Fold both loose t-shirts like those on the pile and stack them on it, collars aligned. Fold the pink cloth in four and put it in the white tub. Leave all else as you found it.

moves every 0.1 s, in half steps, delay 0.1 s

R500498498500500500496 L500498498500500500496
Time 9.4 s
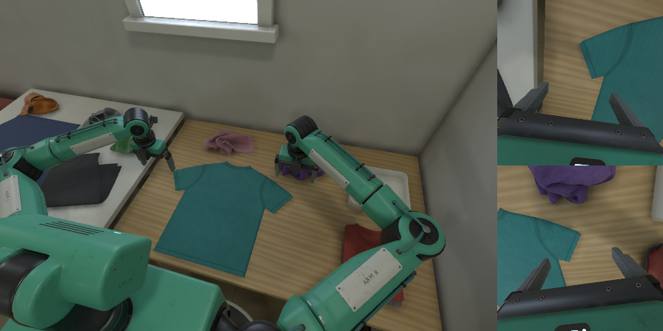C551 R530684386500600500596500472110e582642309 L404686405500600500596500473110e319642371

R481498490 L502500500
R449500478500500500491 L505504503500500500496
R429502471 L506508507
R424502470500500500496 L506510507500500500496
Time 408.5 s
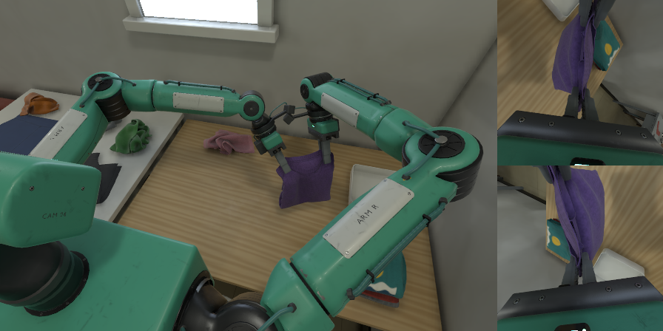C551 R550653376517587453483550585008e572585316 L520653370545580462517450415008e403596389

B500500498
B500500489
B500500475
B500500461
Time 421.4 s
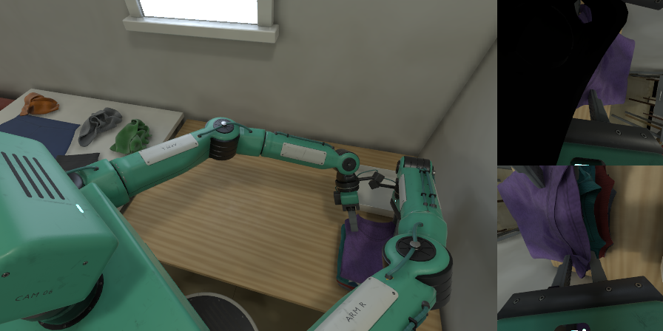C551 R603696335489585448527553580030e565620286 L573696345520578441472447420031e472629382

R504500517515500494500 L503500522515500494500
R506500523516500496500 L504500526515500494500
R507500527516500496500 L505500528516500496500
R506500525515500494500 L504500526516500496500
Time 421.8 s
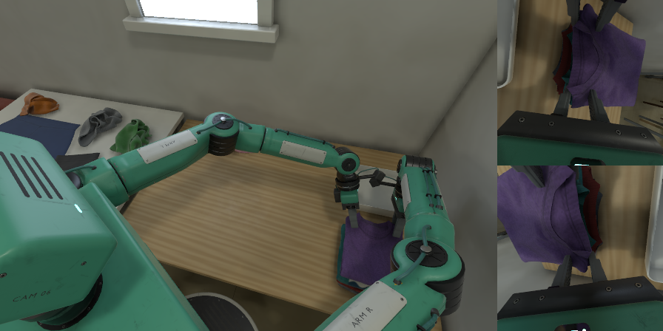C551 R604697339492590457529543585030e567618283 L575697349523584450470457415031e472626383

R505500521515500494500e497498503 L506500523515500494500
R504500516515500494500e501492498 L503500520515500494500
R503498512515500494500 L500498515515500494500
R500492508514500497500 L498494509514500497500
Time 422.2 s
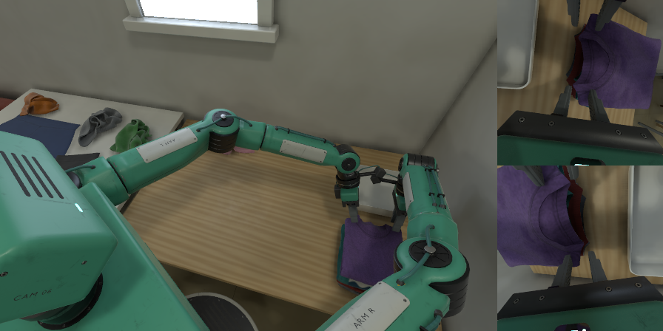C551 R606697344496594467531532590030e568616282 L576697355526588460469468410031e472623383

R498486507510500498503 L498488507510500499503
R497478505508500498500 L495480505508500500500
R495470503508500498503 L489472507508500498500
R493462504507500496500 L488462509508500498500e492468510
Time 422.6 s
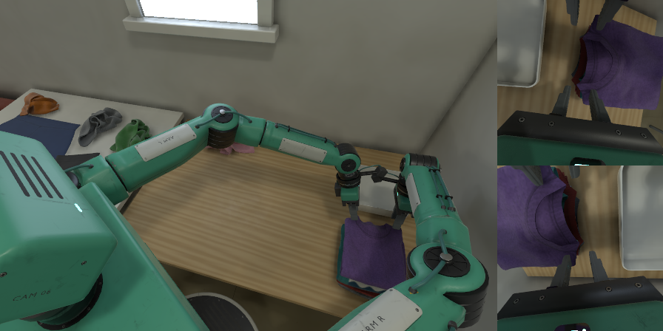C551 R607695346498597475531524592033e571613278 L576695356527590467468476408034e472619384

R493454504507500496500e506476492 L485454508506500500500e492464508
R493448504506500499500 L483448506506502500500e492462510
R492444502506502499500 L483444506508502500503e488460509
R488444501508500498503 L481444507508500500500e488460509
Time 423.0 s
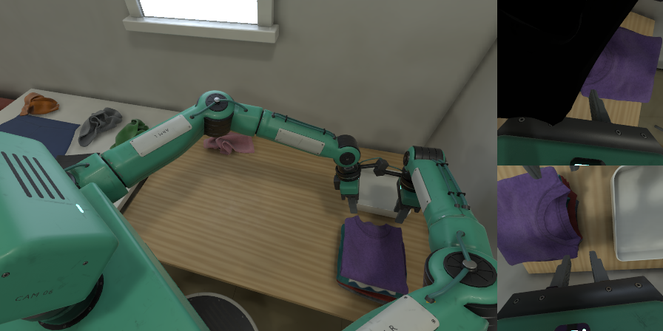C551 R606686347501598480532519593033e573606274 L574686358528592472468481407034e469610387

R490442502508500498500 L483444504506500500500e485460508
R494460501 L488462503504500499500
R494486500 L494486500
hold
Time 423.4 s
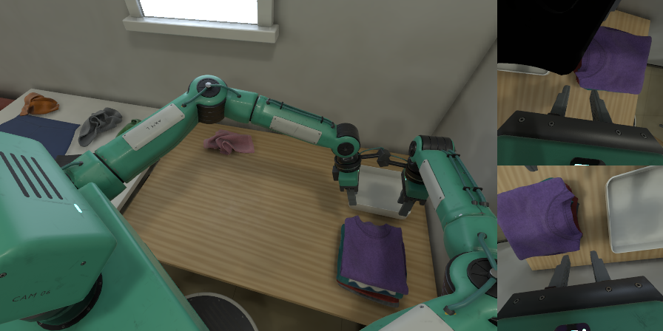C551 R604675348502599485532514594036e574600270 L571675359528593476468486406037e467602389

hold
hold
hold
hold
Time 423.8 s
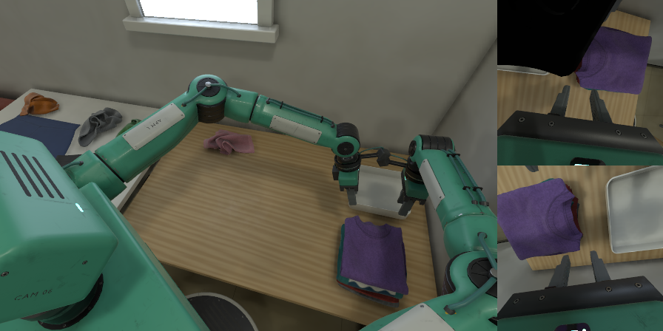C551 R604676348501599484532514594036e574600270 L571676359528593476468486406037e467602389

B500500501
B500500507
B501500520
B502500535
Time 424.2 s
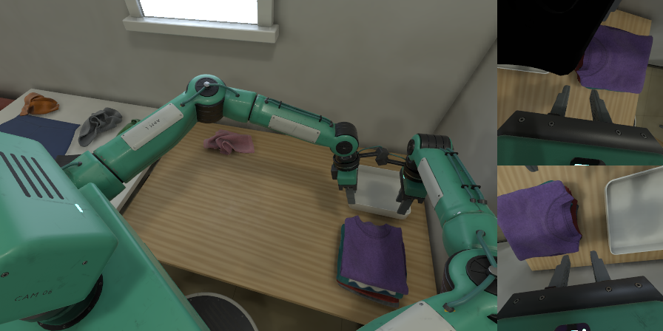C551 R603676350502599485531514594036e574600271 L570676361529593477469486406037e466602390

B503501548
B504501559
B504501567
B504501572
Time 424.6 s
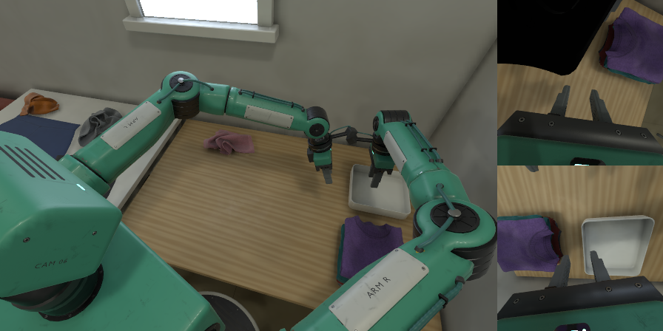C551 R588676378504599485516514598036e572600291 L553676383532593481484486402037e449602395

B504502572
B505502571
B504501566
B503501559
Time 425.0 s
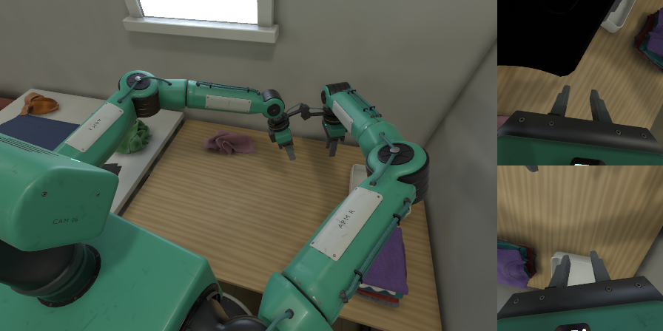C551 R560675411507599486495514599036e563600323 L525675409535593488505486401037e420601398

B503501550
B502501536
B501500522
hold
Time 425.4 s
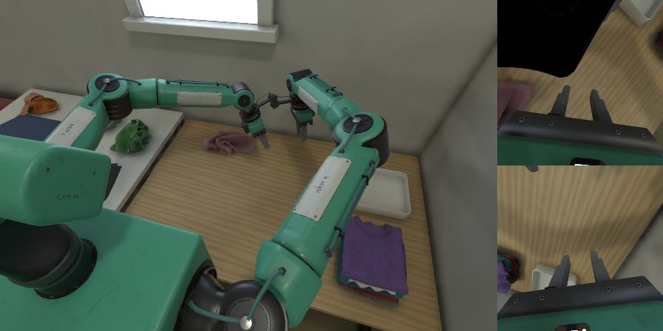C551 R539675428509599487482514597036e553600344 L505675421537593493518486403037e400601396

hold
R501498498
hold
hold
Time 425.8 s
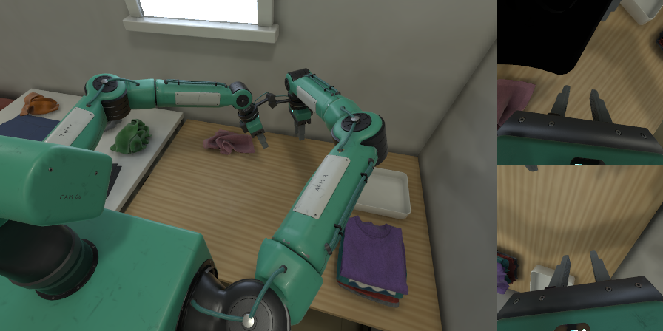C551 R539675428509599487481514597036e552600346 L505675422536593494519486403037e399602396

hold
L498498499
hold
hold
R475504506502514501500 L465498499499494502500
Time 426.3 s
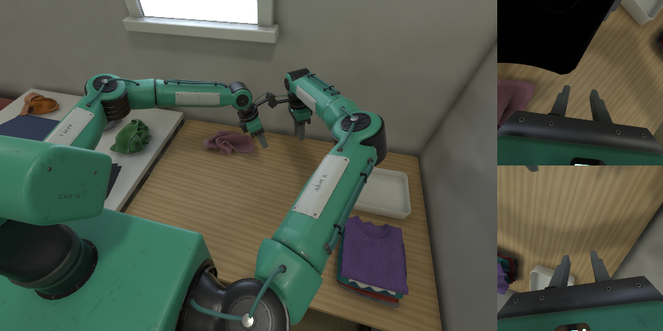C551 R539675429509599487481514597036e552600346 L504676422536593494519486403037e399602396

R452512514504528501500 L434500498498488507500
R438516518506534500500 L417498498498484509500e444478508
R442514517507534502500 L421500497496486509500e450480504
R448514515507534502500 L427500498496486509500e451482502
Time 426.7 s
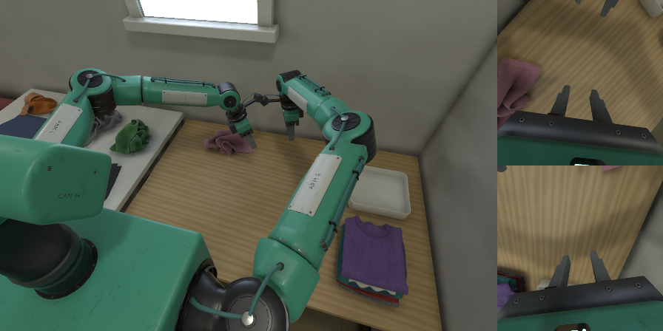C551 R529678432506599489501511599036e548602349 L491676422532594495528486405037e390598397

R453516516507534502500 L429502497496484509500e455484501
R451518517505534503500 L430500499498484509500e457484501
R453518516505534503500 L432500499498486509500e459490500
R454518514507534502500 L434500498496486509500e463492499
